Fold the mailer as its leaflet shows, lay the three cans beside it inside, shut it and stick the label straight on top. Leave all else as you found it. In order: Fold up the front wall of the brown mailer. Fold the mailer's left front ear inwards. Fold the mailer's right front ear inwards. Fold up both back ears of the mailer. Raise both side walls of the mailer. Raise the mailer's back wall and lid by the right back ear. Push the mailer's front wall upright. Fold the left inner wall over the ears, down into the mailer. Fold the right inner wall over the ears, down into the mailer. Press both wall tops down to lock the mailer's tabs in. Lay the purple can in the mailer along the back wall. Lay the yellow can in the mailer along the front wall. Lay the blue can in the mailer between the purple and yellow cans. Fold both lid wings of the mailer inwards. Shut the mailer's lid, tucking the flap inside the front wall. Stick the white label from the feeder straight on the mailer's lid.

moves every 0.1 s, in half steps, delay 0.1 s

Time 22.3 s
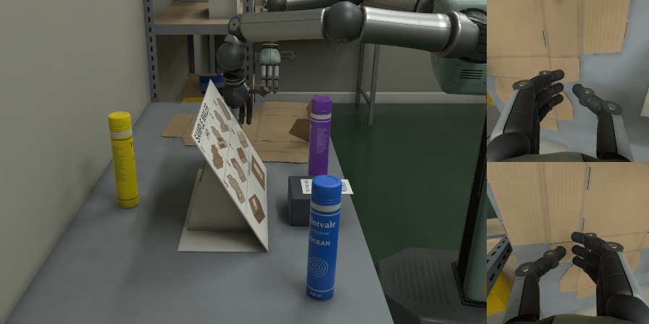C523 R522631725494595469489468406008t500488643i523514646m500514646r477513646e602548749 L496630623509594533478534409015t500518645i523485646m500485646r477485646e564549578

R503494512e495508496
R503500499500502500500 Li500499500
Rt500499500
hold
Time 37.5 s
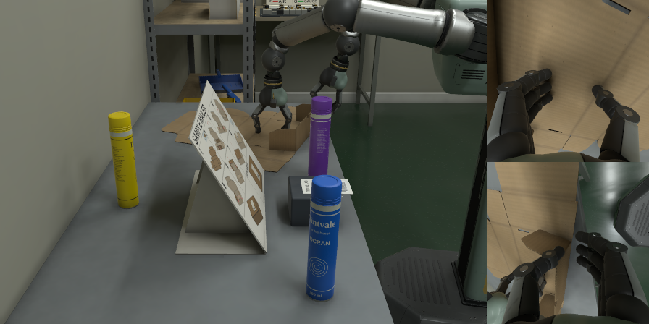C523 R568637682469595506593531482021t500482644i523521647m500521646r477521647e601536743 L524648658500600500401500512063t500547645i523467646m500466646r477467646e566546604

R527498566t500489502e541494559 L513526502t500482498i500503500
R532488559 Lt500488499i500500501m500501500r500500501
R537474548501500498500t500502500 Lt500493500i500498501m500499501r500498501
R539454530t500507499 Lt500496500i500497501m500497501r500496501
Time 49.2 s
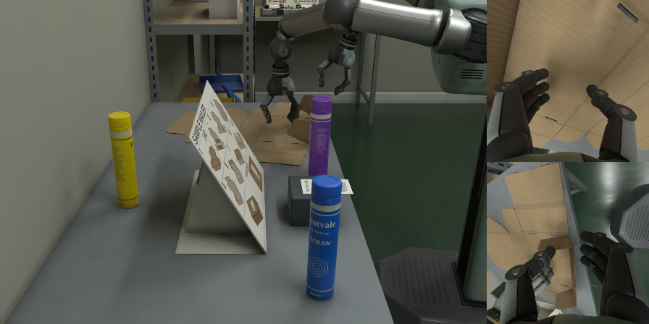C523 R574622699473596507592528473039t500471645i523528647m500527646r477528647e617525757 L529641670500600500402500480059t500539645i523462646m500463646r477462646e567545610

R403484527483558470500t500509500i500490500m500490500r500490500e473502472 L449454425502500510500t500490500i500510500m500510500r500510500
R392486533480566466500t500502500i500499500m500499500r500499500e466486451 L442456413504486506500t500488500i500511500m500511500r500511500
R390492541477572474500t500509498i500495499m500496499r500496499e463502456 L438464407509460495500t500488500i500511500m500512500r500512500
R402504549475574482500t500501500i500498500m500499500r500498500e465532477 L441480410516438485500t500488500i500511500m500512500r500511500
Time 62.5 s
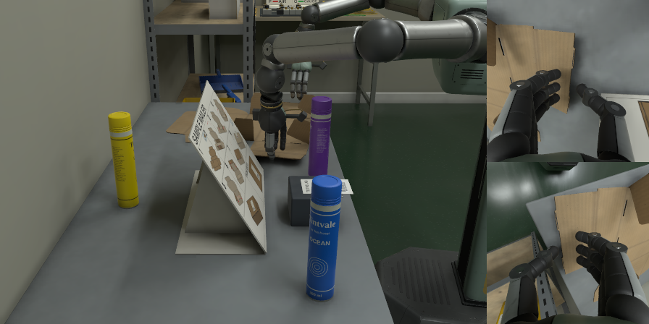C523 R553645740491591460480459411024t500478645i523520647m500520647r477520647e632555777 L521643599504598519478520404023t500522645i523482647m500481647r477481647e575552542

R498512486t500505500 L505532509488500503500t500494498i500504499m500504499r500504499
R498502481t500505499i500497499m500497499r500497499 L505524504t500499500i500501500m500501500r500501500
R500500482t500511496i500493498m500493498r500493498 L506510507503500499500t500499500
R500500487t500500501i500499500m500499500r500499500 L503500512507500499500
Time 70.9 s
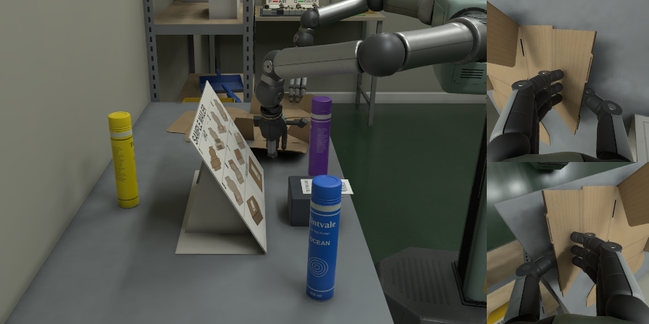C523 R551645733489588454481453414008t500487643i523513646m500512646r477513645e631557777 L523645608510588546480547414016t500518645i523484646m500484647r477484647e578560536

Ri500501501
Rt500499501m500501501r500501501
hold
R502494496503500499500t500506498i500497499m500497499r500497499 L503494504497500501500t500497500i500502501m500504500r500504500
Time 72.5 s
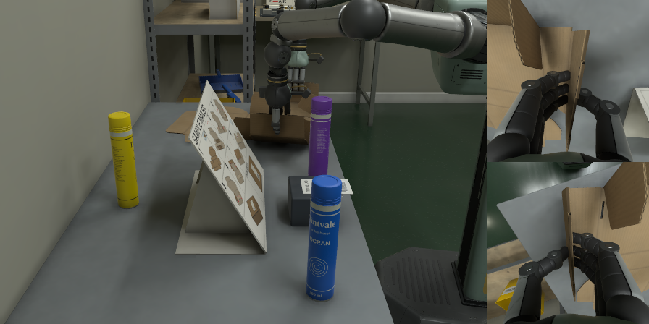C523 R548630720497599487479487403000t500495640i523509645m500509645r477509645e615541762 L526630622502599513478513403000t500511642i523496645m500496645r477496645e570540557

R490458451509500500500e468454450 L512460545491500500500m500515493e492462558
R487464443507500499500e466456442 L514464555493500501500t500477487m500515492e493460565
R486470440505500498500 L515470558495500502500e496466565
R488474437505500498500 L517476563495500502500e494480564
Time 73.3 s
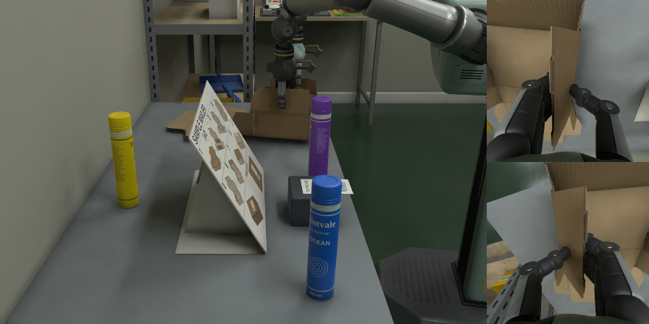C523 R543621695499600496478495402000t500496640i523510645m500509646r477510645e603528740 L531621646501600505478505403000t500510642i523496645m500496646r477496646e568530581

R488510437 L517510563
R493508450 L515508549t500480489i500515492m500517491r500516491
R498502472 L508502526
hold
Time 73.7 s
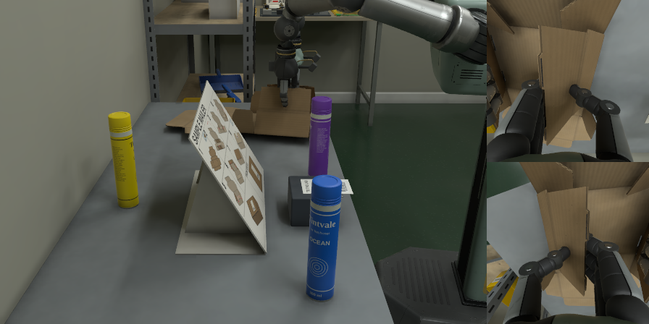C523 R541623687500600497478497403000t500494640i523509646m500509646r477509645e599530733 L533623655501600503479503402000t500511641i523497645m500497646r477496646e568532589

hold
hold
R499496488
hold
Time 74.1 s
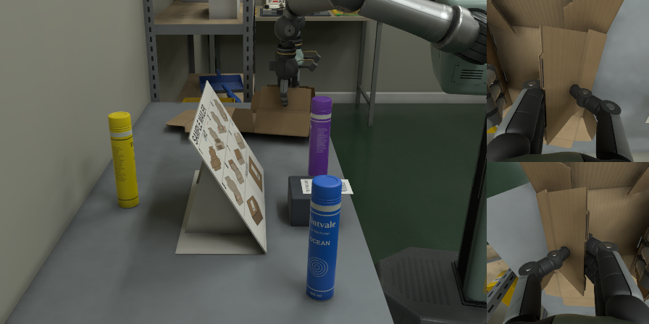C523 R541623687499600497478497403000t500495640i523509646m500509646r477509645e598530732 L533623655501600503479503402000t500511641i523497645m500497646r477496646e568532589

hold
hold
Rt500515493i500485492m500483490r500485492
hold
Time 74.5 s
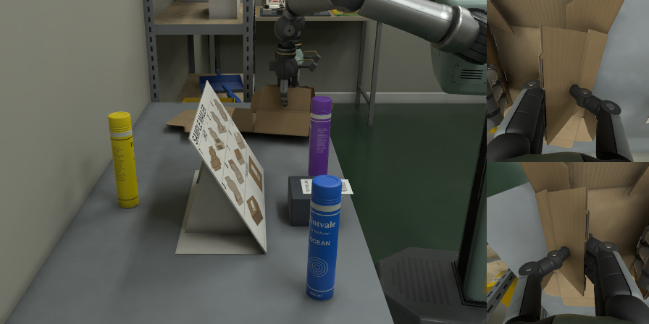C523 R541623686499600497478497403000t500495640i523509646m500509646r477509645e598530732 L533623655501600504479504402000t500511641i523497645m500497646r477496646e568532589

Lt500479491
hold
hold
hold
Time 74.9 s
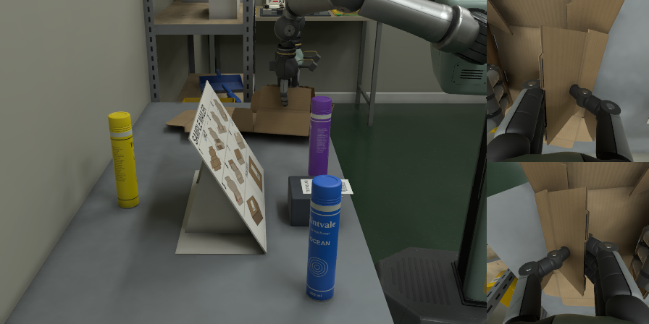C523 R541623686499600496478496403000t500495640i523509646m500508646r477509645e598530732 L533623655501600504478504402000t500511642i523497645m500497646r477496646e568532589

hold
Rt500514494i500484491
hold
hold
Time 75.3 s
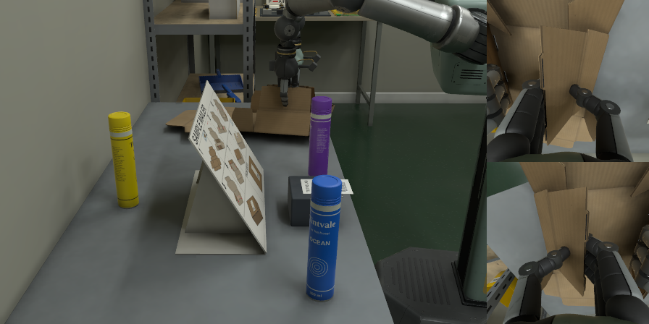C523 R541623686499600496478496403000t500495640i523509646m500508646r477509645e598530733 L534623656501600504478504402000t500511642i523496645m500496646r477496646e568532589

Lt500480491i500515491m500517490r500516491
hold
hold
Rt500513495m500482489
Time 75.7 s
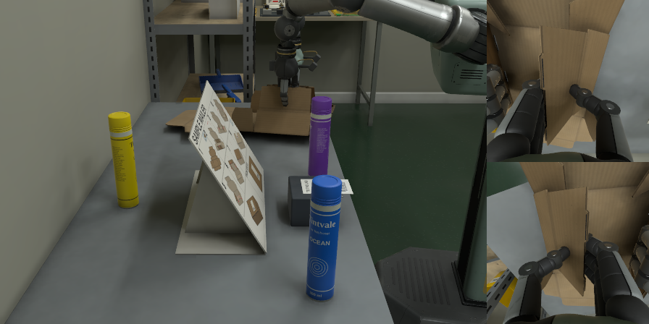C523 R541623686499600496478496403000t500495640i523509646m500508646r477509645e598530733 L534623656501600504478504402000t500511642i523496645m500496646r477496646e567532589

hold
hold
hold
hold
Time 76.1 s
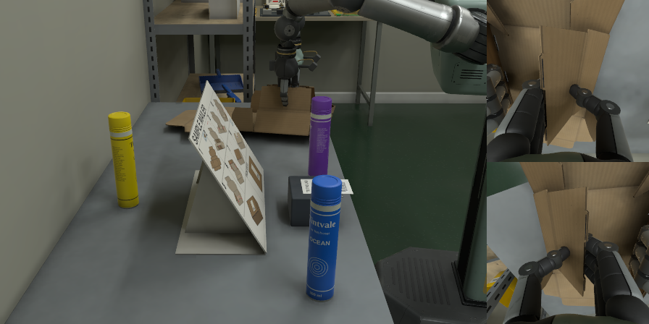C523 R541623686499600496478496403000t500495641i523509646m500508646r477509645e598530733 L534623656501600504478504402000t500511642i523496645m500496646r477496646e567532589

hold
Lt500481492i500516490r500517490
R505496509t500506498i500492496m500491495r500492496 L501496489t500490496i500508495m500509495r500509495
R509492528t500499500i500500501m500500501r500501500 L497492470t500499500i500500501m500501500r500500501
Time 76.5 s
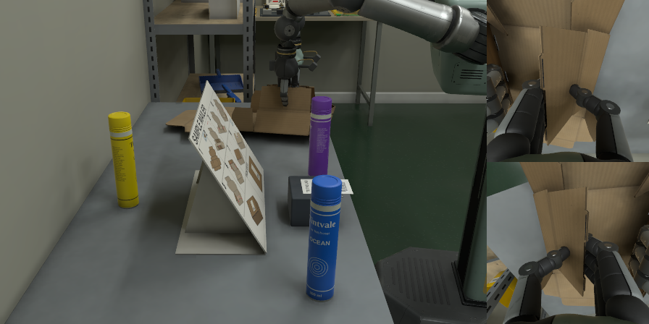C523 R541623686499600496478496402000t500495640i523509646m500509646r477509645e599530733 L534622655501600504478505403000t500511642i523496645m500496646r477496646e568532588

R512488545500500500500i500501500m500501500 L491490454500500500500t500501500i500499500m500499500r500499500
R514486551 L490488447
R514488551t500499500i500500499m500500499r500500499 L492488447t500501500i500500499m500500499r500500499e506486468
R514490551t500498500i500501499m500501499r500501499 L492488447499500502500t500501499i500499499m500499499r500499499e511476472
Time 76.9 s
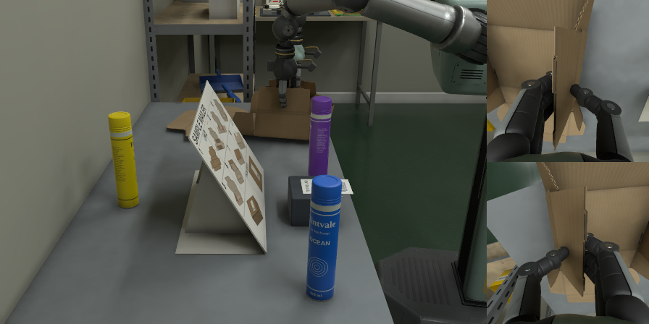C523 R543621696499600496478496402000t500493641i523511646m500511647r477511646e603528741 L531621645501600504478505403001t500513642i523494646m500494646r477494646e568530580

R515490553t500494501i500505500m500505500r500505500 L490490447t500505500i500495499m500495499r500494499e510480469
R516494554t500486503i500510500m500511500r500509501 L489494444500500500500t500513501i500487500m500487500r500487500e508492464
R516498556497500501500t500485504m500509500 L490498442504500497500t500518503i500483501m500483501r500483501
R515502558495500502500t500489503e528504540 L487502439505500498500t500517502i500483501m500482501r500483501
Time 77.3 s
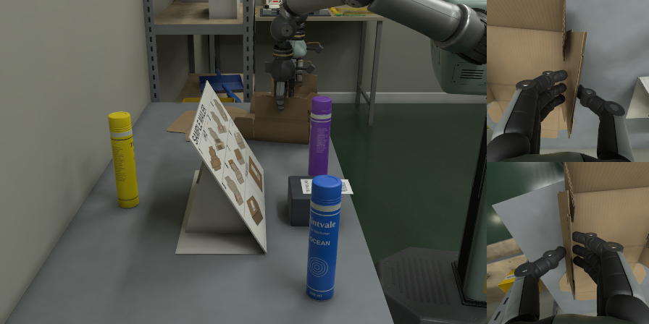C523 R546620708499600495478495403018t500483643i523519646m500519646r477518646e609528749 L529619633501600505478505403020t500522643i523484646m500484646r477484646e571527571

R513492557495500502500e529498536 L488490441505500498500t500515502i500485501m500485501r500485501
R514470551496500500500t500498501e529490527 L492466447504500500500t500514501i500486500m500486500r500487500
R511444543r500501500e526478515 L495440460503504499500t500513500i500487500m500487500r500488500
R506424534e522468501 L499420475503510499500t500513500i500487500m500487500r500488500
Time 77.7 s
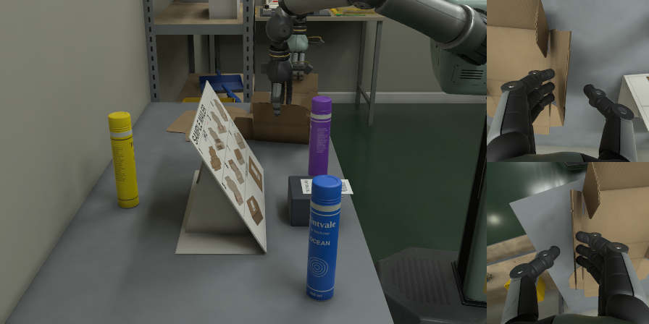C523 R548614719498600491479491403025t500478645i523521646m500521646r477520646e616525756 L526613622502600509477509403054t500539645i523467646m500467647r477467647e574525561

R476430518503500504500e495468473 L504430511503528499500t500513500i500488500m500488500r500488500
R433460493508500506500 L515464558504554497500t500513500i500488500m500488500r500487500
R398484478512500508500 L517490590504572495500t500513500i500488500m500488500r500487500
R385500472511502510500 L517504599507580494500t500513500i500488500m500488500r500488500
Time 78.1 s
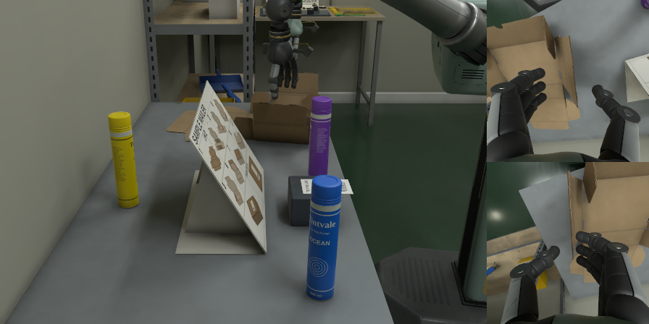C523 R535604720494600496479495402025t500478645i523521646m500521646r477521646e610521745 L528603632507599510444512418082t500553645i523453647m500453647r477453647e575519571

R396516473511502510500 L521518596510578498500t500513500i500488500m500488500r500488500
R410538471509500509500 L526536594514576504500t500512500i500488500m500488500r500488500
R433558473507500508500 L527558588518572509500i500490500m500491500r500490500
R464570483 L520576576521564512500t500506500
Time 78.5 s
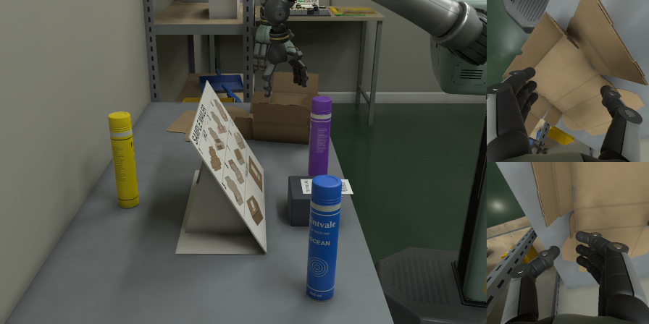C523 R515612714489599502478500402025t500478645i523521646m500521646r477521646e597529727 L533612653512598513409516463110t500566645i523439647m500439647r477438647e572522585

R485558491 L517588572523560513500t500502500
R496526498 L517588572523556513500
L519584567520554514500t500498500
R504498500 L516570556518546513500t500498500
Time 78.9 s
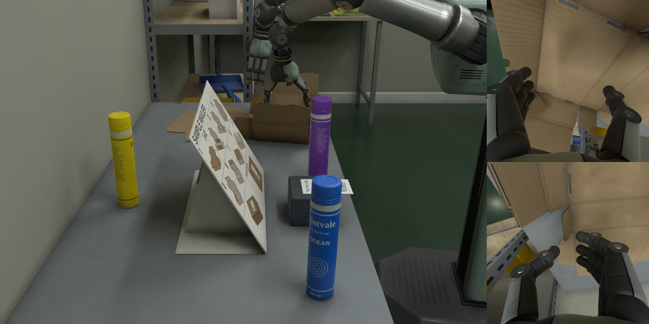C523 R512619713488599503478500402025t500478645i523521646m500521646r477521646e594534725 L536631669511597522401510508113t500568645i523436647m500437647r477436647e567532591

L512548536514530509500t500498500
L504518515507512503500
hold
hold
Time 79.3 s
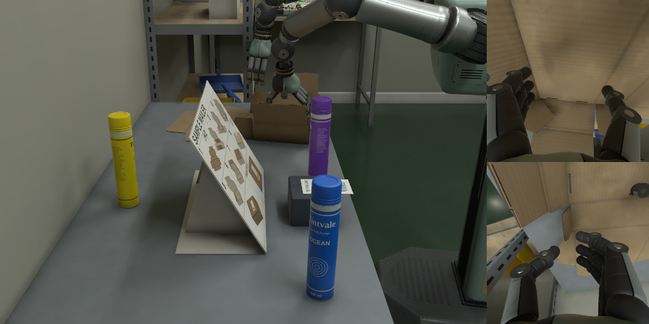C523 R512619713488599503478500402025t500478645i523521646m500521646r477521646e594534726 L537637674511596526403505522111t500566645i523436647m500437647r477436647e566536594

hold
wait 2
L501500498
hold
L501498498
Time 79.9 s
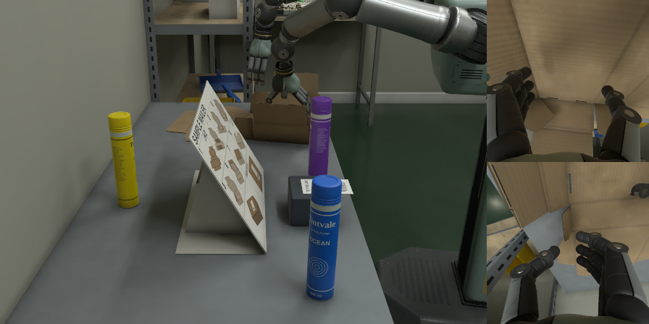C523 R512619713488599503478500402025t500478645i523521646m500521646r477521646e594534726 L537637674511596527403505522111t500566645i523436647m500437647r477436647e566537593

hold
hold
R505522504t500501500i500499500m500499500r500499500 L502516501
R507546508t500504500i500496500m500496500r500496500 L500534500
R506558505e492530503 L500544500
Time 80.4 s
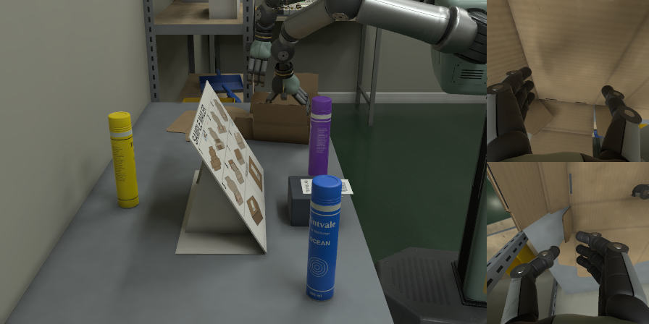C523 R513624714488599503478500402023t500479645i523520646m500520646r477520646e594537727 L537641674511596527403505522111t500566645i523436647m500437647r477436647e566539594

R503552499t500503499i500499500m500499500r500499500 L500542500e496524514
R502548492t500510497i500496499m500495499r500495499 L502542501
R501544489t500500501i500501500m500501500r500500501 L502536501
R502528492t500504499i500498500m500497500r500497500 L504528497
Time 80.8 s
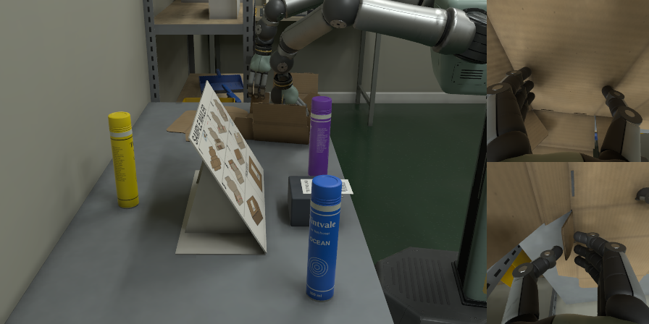C523 R513635713488599503478500402013t500485643i523517646m500516646r477516646e592542727 L536647674510596527402504522111t500566645i523435646m500437647r477436647e565543596

Rt500496502i500500501m500501501r500501501
Li500501501
Rt500497501r500501500 L506528496
Li500502501
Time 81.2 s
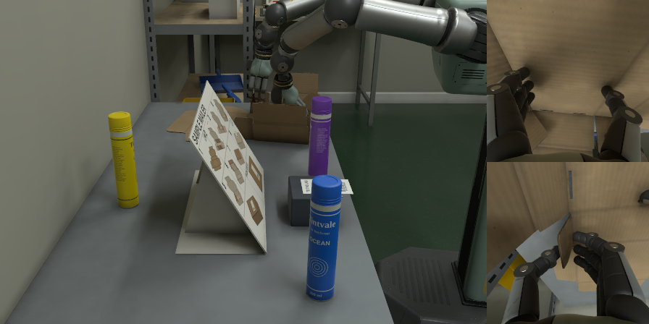C523 R513637713488599503478500402017t500482645i523517647m500517647r477517647e592543726 L536647674510596527402504522111t500565645i523435646m500437647r477436647e565543597

Lm500499499
R497498501 Li500503501
hold
Lt500501500
Li500504502
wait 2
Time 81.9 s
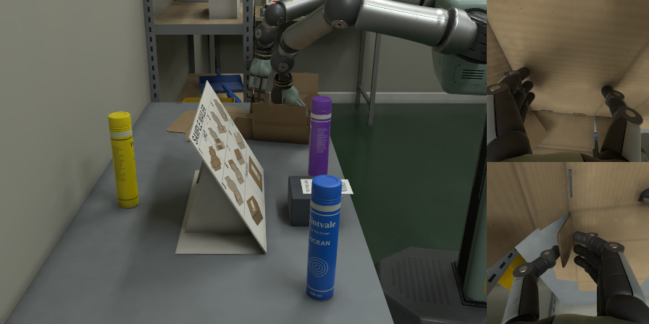C523 R513637713488599503478500402018t500481645i523517647m500517647r477517647e592543726 L536647674510596527402504522112t500565645i523435646m500436646r477436647e565543597

Rt500504500i500496500m500496500r500496500
Rt500505500i500495500m500494500r500495500 Li500505502
Rt500505500i500495500r500495500
Rt500505500i500495500m500494500r500494500
Rt500505500i500495500m500494500r500494500
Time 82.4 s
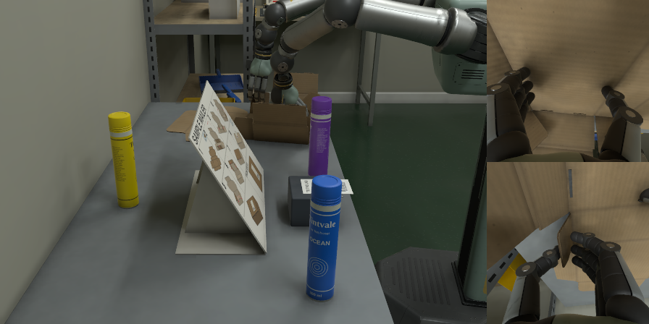C523 R513637713488599503478500402007t500486645i523512647m500511647r477512647e592543726 L536647674510596527402504522112t500566645i523435646m500436646r477436647e565543597

Rt500505500i500495500m500494500r500494500
Rt500506500i500494500m500495500r500494500
Rt500505498i500497499m500496499r500497499 Lt500501501i500506503
Rt500517491i500492496m500491495r500492496
Rt500527483i500487493m500485492r500486492
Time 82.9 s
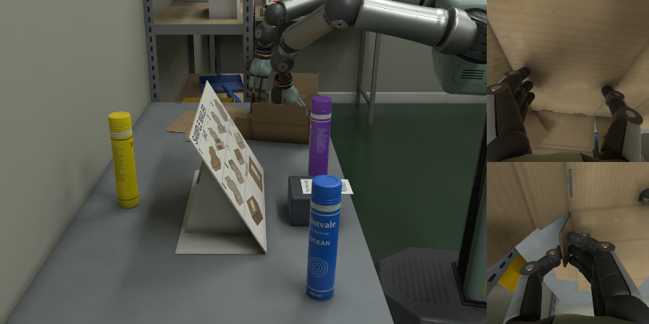C523 R513636713488599503478500402000t500489646i523507647m500507648r477507647e592543726 L536647674510596527402504522112t500566645i523435647m500436646r477436647e565543597

R508494497500500496500t500529480i500485491m500483490r500484491
R523482489497500488500t500529481i500484492m500482491r500483492
R538478485r500484492
R548480483501500498500r500485493 Lt500502500
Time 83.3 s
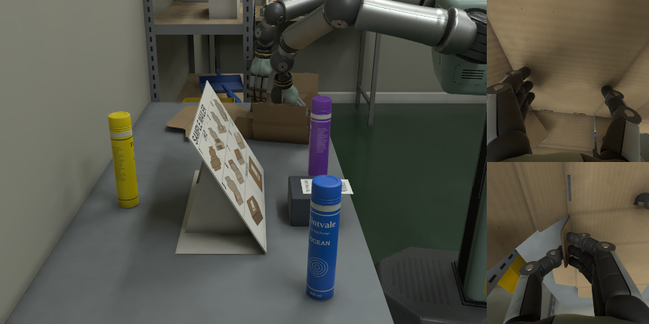C523 R515635711492600501478500402000t500491644i523506646m500506646r477505645e593541727 L536647674510596527403504522111t500565646i523435647m500436646r477436647e565542597

R553486485505500513500i500486493e532484573 Li500507501
R552494485508502530500e541502595 Lt500503499i500508501
R551500486508500539500e545520597 Lt500504499
R550506488508500535500e538524573 Li500509502
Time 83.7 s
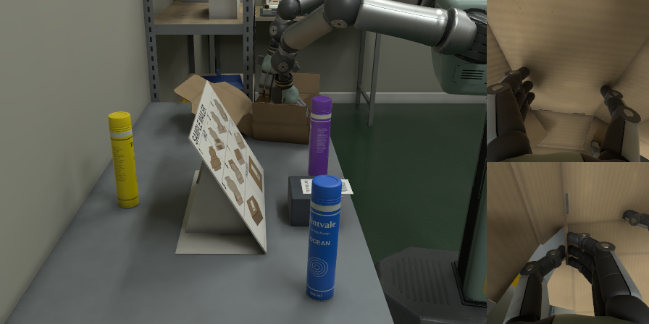C523 R523632708479598505478500402000t500491644i523506646m500506646r477505645e599539740 L536647675510596527403503523110t500564646i523434646m500436646r477436647e565542597

R553514485507500528500e529520551 Lt500504499i500510502
R553524485e515510525 Lt500504499
R551532486498500495500i500484492r500486494e506512512 Lt500504499i500510503
R535540492497500488500 Lt500504499i500510503
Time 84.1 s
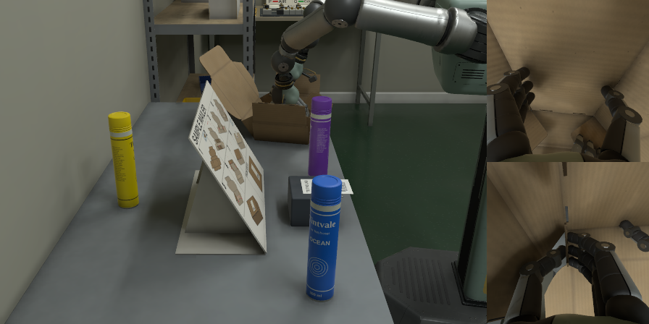C523 R533634706458590509478500402000t500491644i523507646m500506646r477505645e606543753 L537647674510596527403504523112t500565645i523435646m500436646r477436647e565543597

R521546497 Li500510503
R510536498499500493500 Li500511503
R504524502
Rt500526484i500481490m500481491 Lt500499501i500511503
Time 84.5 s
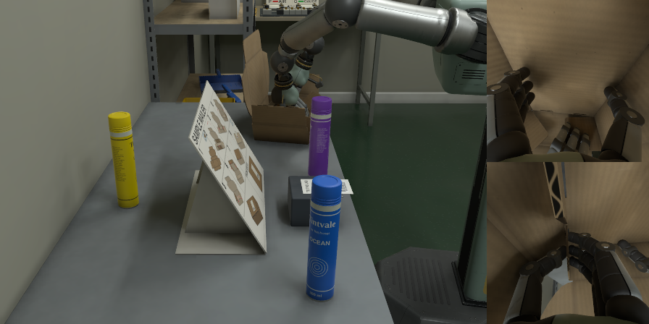C523 R537639704462592508478500402000t500493643i523508647m500506647r477506646e605545753 L536647675511596526403505522116t500569644i523435646m500436646r477436647e565543597

Lt500498501
Lt500496502m500502501
L511502490495500502500t500492501i500508501m500505500r500503499
L525466481489500504500t500489501i500510500m500508500r500507499
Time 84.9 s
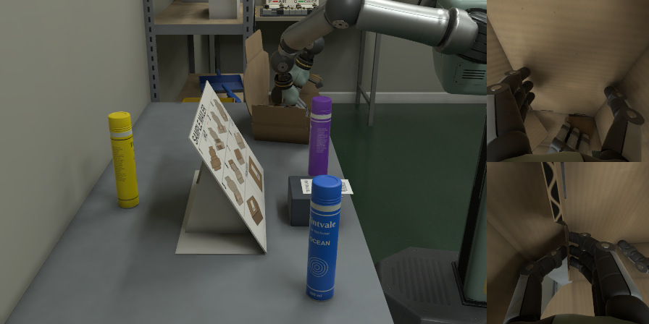C523 R537639704462592508478499402000t500493643i523508647m500506647r477505645e606545753 L537647674510596524403505522113t500568644i523438647m500438647r477437647e565542598

Rt500527483i500483491m500482491r500484493 L540426472485500508500t500487501i500509500m500510500r500510500
L555400464482498516500t500490500i500509499m500511500r500510500
L580418452484494525500t500492500i500510500m500512500r500511500e525424461
L601450437486492535500t500494500i500511500m500512500r500511500e522442453
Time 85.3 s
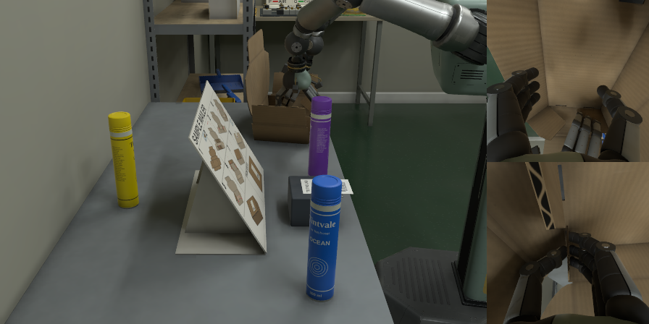C523 R537640705461592508478499402000t500493643i523508647m500507647r477506646e605545753 L549630666498599513402495520088t500556645i523450646m500450647r477448646e570526591

L600478434489490537500t500493500i500511500m500512500r500512500e519456474
L586488443493492534500t500492500i500512500m500512500r500512500e520460500
L555496464496494522500t500491500i500510500m500505500r500512500
L522500486t500490500i500505500m500505500r500505500
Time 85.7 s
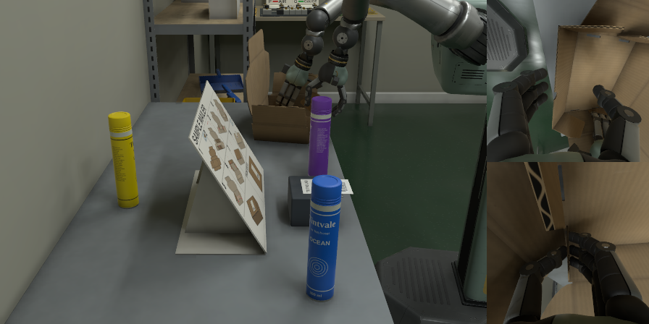C523 R537640705461592508478499402000t500493643i523508647m500507647r477506646e605545753 L566627654473596507405473515068t500548645i523463646m500463647r477462646e574517588

L504500497497500501500t500490500i500504500m500504500r500505500
Lt500490500
Lt500497500m500502500
Lt500485498i500509499m500509499r500510499
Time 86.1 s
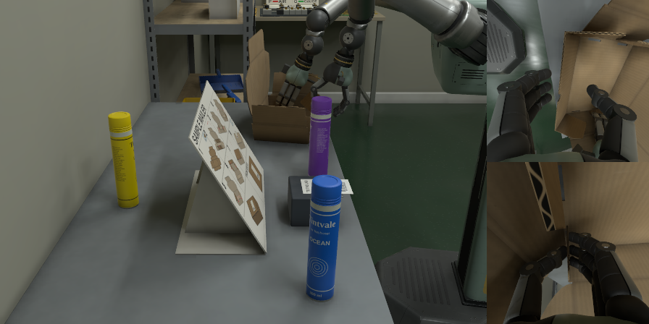C523 R537640705461592508478500402000t500493643i523508647m500507647r477506646e605545753 L566627654473596506405472515055t500539645i523467647m500466647r477466646e574517589

R504516502 L499506506t500498500i500501500m500501500r500501500
R504524502 L498524523501498503500t500498500m500501500
R504530502 L493540539t500502500m500497500
R503528504 L488544545i500498500
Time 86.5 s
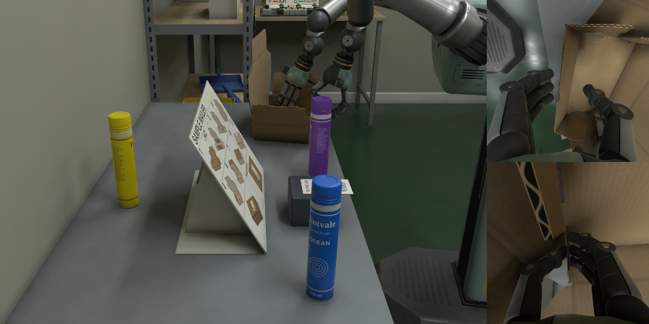C523 R537641704461592508478499402000t500493643i523509647m500507646r477505645e605546753 L566632658472596506405471514048t500535645i523468646m500469646r477468646e573521595

L479534541m500498500
L467512528499498493500i500499500r500499500
L457492515497498483500
L455488510498500481500
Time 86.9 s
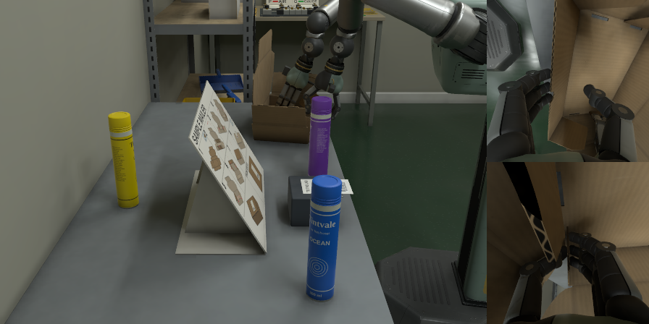C523 R537642704461592508478499402000t500493643i523509647m500507646r477505646e605547753 L559635665478597505404477514050t500535645i523467646m500467646r477467646e571526599

L458492509497500483500
L460496510496500485500
L465498508497500488500
L480500504r500502500
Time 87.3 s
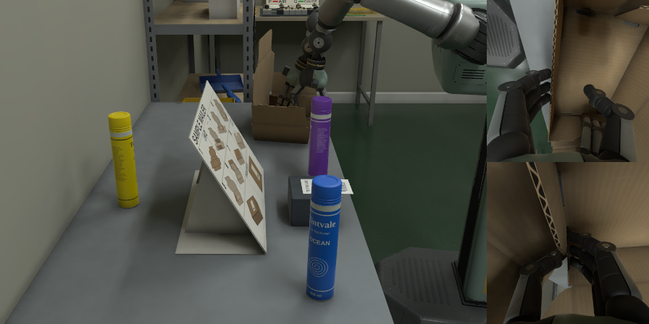C523 R537642704461592508478499402000t500493643i523509647m500507646r477505646e605547753 L551634667489599502402489515051t500535645i523467646m500466646r477465647e570528600

Lm500501500r500503500
hold
hold
R504508500504500511500t500525485i500483491m500483492r500485493 Lr500503500
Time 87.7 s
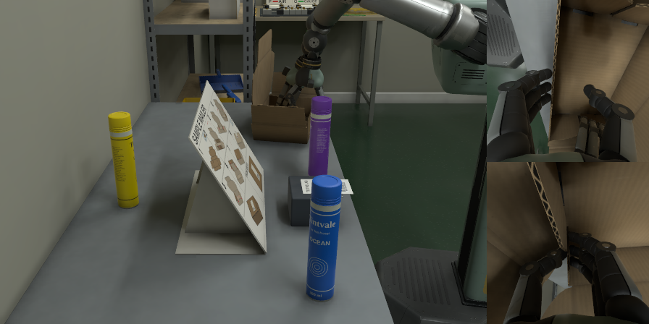C523 R537642704461592508478499402000t500493643i523509647m500507646r477505646e605547753 L550634667490599502402490514051t500535645i523467646m500466646r477466647e570528600

R505500498510498525500t500521488i500485493m500485494r500488495 Lr500504500
R508500497511498532500t500519490i500487494m500487494r500489495
R511502496512498535500t500517491i500489495m500488495r500489495
R511506496514498535500t500516492i500491496m500489495r500490495e489516490
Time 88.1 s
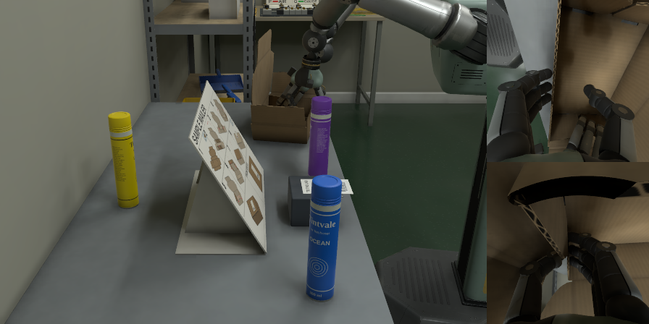C523 R537641705442581514479502402000t500492644i523508646m500507647r477506646e606548755 L550634667490599502402490514050t500535645i523467646m500467646r477466647e570528600

R512512494514498535500t500516492i500492497r500491496e484518483 Le503496504
R510516494511498534500t500515492m500490495
R511520496509498528500t500515493m500490496r500492497
R511518496505498518500i500493498m500491497r500493497 Lr500504499
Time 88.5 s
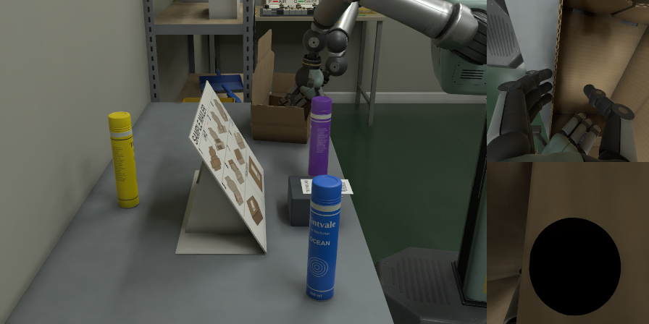C523 R538642704424563519478504402000t500491644i523508646m500506646r477505646e604552753 L550634667489599502402489515050t500535645i523467646m500467646r477467647e571527601

R508514497t500515493
R505516498502500501500t500514493i500491497m500491496
hold
hold
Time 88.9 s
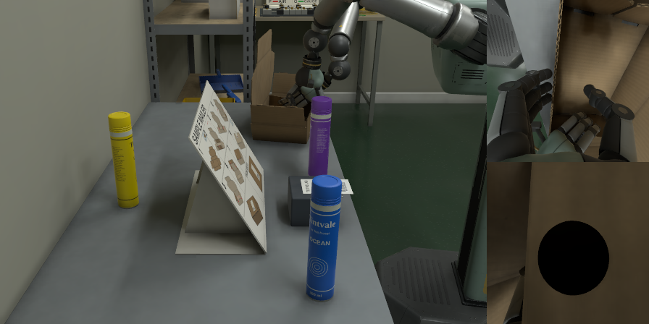C523 R538642704424562519478504402000t500491644i523508647m500506647r477505646e604553753 L550634667490599502402489515050t500535645i523467646m500467646r477467647e571527601

R505512498t500517491i500490496m500490495r500492496 L505468498
R505510498t500526484i500485493m500485492r500487493 L510434494501496498500
Rt500529482i500483492m500483492r500485492 L499420475505480494500
R505510498 L479424455509460486500r500499500
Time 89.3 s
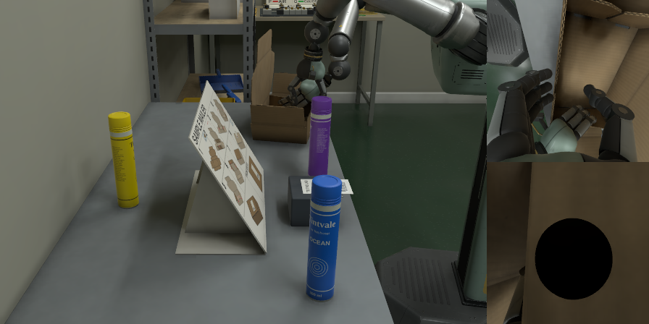C523 R538642704424562519478504402000t500491644i523508646m500506646r477505646e604553752 L551623665491600503401491508050t500535645i523467646m500467646r477470646e572522595

Rm500483491 L459444436512440479500r500497500
L446466428516432476500
L441476423516428475500e494524411
L441478423516428475500e499524418
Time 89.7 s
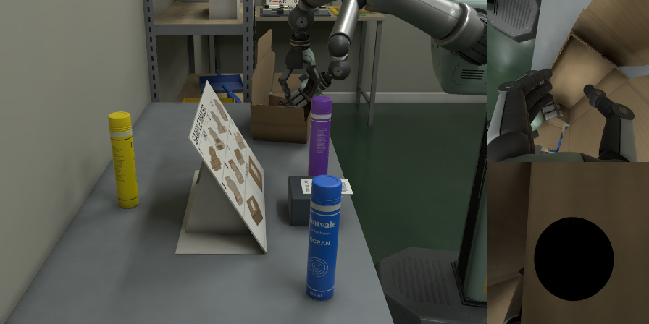C523 R538642704424562519478504402000t500492644i523508646m500506646r477504646e604553753 L540614650504599514409509461050t500535645i523467646m500467646r477468646e571524576

L441476423516426475500
L443476424516428475500
L442476422516426475500
L442480422518430475500
